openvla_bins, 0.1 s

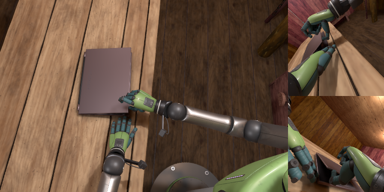R -83 35 1075, -77 4 64, -58 -46 -67, 27, tips 17 18 107, 16 76 107, 6 44 74, -10 40 66, -21 39 60. L -84 203 1099, -2 27 96, -11 96 -27, 31, tips 56 -104 75, 27 -144 97, 3 -155 100, -18 -145 98, -40 -123 85. Camera 1917, 5 -38 -92

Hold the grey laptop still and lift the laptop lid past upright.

126 125 122 127 133 126 32 128 128 128 128 128 128 128 128 128 128 128 128 128 128 128 128 128 128 128 128 128 41 128 128 128 128 128 128 128 129 128 128 128 128 128 128 128
